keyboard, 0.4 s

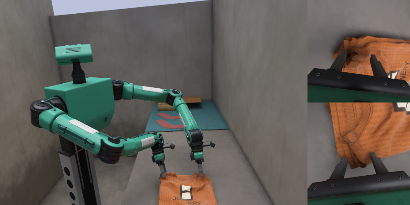R 0 758 1119, 18 94 -30, -10 -28 -95, 60. L 208 751 1092, 9 96 -28, -10 -27 -96, 60. Base. Camera 840, -2 28 96, 100 8 0

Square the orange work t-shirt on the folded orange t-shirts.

R> f6 s5 x15 L> f5 s5 x14
